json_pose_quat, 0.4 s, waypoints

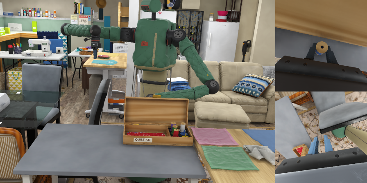R 556 -338 473, 0 0 -100, -98 -21 0, 20. L 690 177 38, 68 23 -70, 31 -95 0, 32. Base. Camera 2553 593 836, -92 -26 -28, -29 96 5
{"right": {"position": [0.556, -0.338, 0.473], "rotation": [0.000, -0.777, 0.629, -0.001], "gripper": 0.020}, "left": {"position": [0.690, 0.177, 0.038], "rotation": [0.063, -0.910, -0.145, -0.384], "gripper": 0.032}, "base": [0.000, 0.000, 0.000]}

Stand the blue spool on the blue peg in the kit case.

{"right": {"rotation": [0.000, -0.777, 0.629, -0.002]}, "left": {"position": [0.681, 0.173, 0.039], "gripper": 0.029}}
